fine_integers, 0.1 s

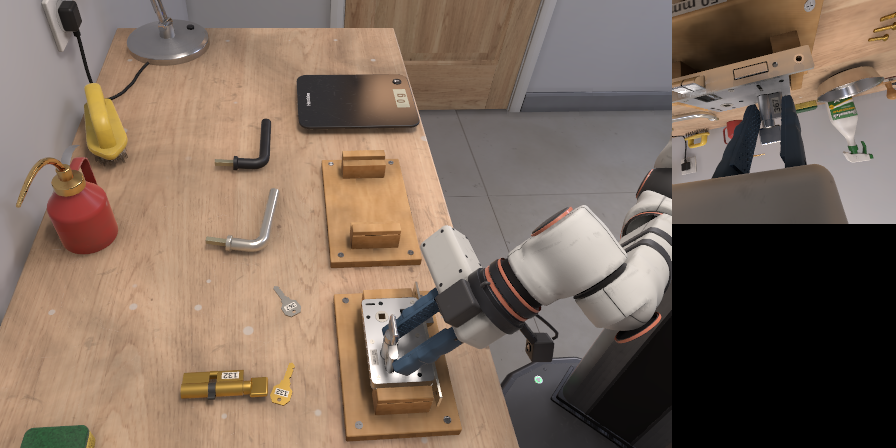R 496 -292 83, 54 -41 -74, 61 79 1, 32. Camera 788 -169 616, -54 -42 -73, -65 76 4
49626,-29249,8316,7841,22914,-2916,3226

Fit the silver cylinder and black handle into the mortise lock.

49595,-29294,7859,7837,22906,-2924,0
